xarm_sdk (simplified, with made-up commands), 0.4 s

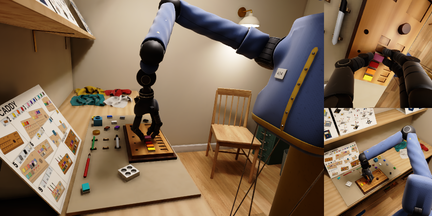R 682 -119 871, -7 -14 -99, -87 -48 12, 22, tips 0 -23 177, 15 20 177, -15 23 179. Base. Camera 740 645 1237, -15 -94 -30, -99 13 8
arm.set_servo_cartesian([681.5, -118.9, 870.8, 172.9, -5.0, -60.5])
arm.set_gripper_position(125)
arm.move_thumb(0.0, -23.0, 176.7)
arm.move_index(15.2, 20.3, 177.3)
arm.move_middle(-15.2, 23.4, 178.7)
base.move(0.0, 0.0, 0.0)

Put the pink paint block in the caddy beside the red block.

arm.set_servo_cartesian([682.2, -117.3, 868.5, 172.8, -5.0, -60.6])
arm.set_gripper_position(112)
arm.move_thumb(0.0, -22.1, 176.7)
arm.move_index(15.2, 21.4, 178.0)
arm.move_middle(-15.2, 19.4, 177.7)
